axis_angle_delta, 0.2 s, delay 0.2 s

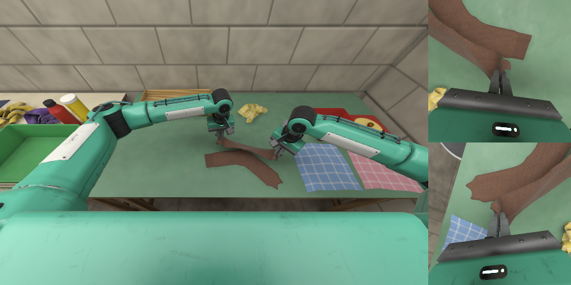R 456 -282 121, 1 -1 -100, 75 67 0, 4. L 549 -27 118, 0 0 -100, -17 99 0, 4. Base. Head 0 54. Camera 128 -1 662, 58 0 -81, 0 -100 0

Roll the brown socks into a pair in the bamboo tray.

right position: -0.5 0.1 -0.8; rotation: -0.09 0.06 0.99 0.1; gripper: 0.0
left position: -0.5 0.1 -0.6; rotation: 0.65 -0.07 0.76 0.1; gripper: 0.0
base: 0.0 0.0 0.0
